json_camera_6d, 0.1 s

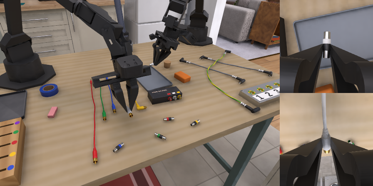R -31 41 501, 17 95 26, 92 -25 30, 10. L 63 -116 700, -30 84 44, -21 -51 83, 9. Camera 385, 1 -82 -57
{"right": {"position": [-0.031, 0.041, 0.501], "rotation": [-0.347, -0.186, 0.919, 0.922, -0.249, 0.297], "gripper": 0.010}, "left": {"position": [0.063, -0.116, 0.700], "rotation": [-0.930, -0.160, -0.332, -0.209, -0.513, 0.833], "gripper": 0.009}}

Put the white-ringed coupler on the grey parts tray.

{"right": {"position": [-0.034, 0.055, 0.507], "rotation": [-0.248, -0.169, 0.954, 0.962, -0.157, 0.222], "gripper": 0.000}, "left": {"position": [0.060, -0.109, 0.712], "rotation": [-0.935, -0.153, -0.320, -0.186, -0.558, 0.809], "gripper": 0.000}}
